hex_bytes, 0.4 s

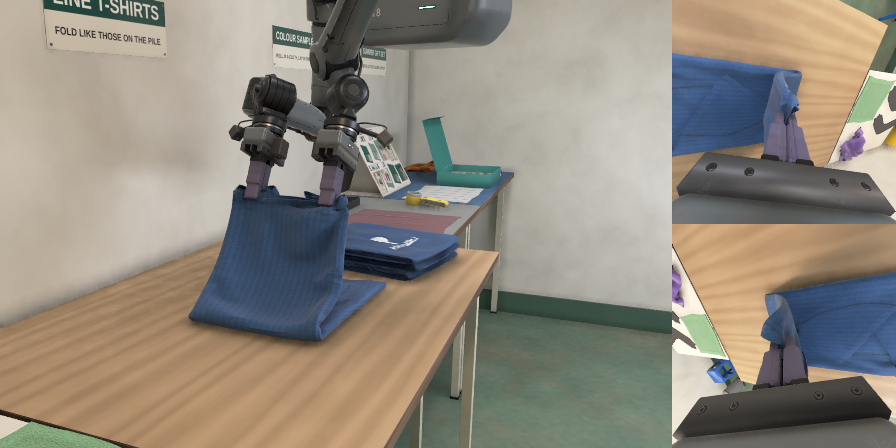R -159 198 1184, -18 91 -38, 38 42 82, 7. L -14 198 1117, -17 91 -38, -38 -42 -82, 5. Base. Camera 423, 0 21 98, 100 0 0

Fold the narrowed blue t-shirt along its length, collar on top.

807A7A8C1800800800F227EA57C8BE800800800FFF800800800
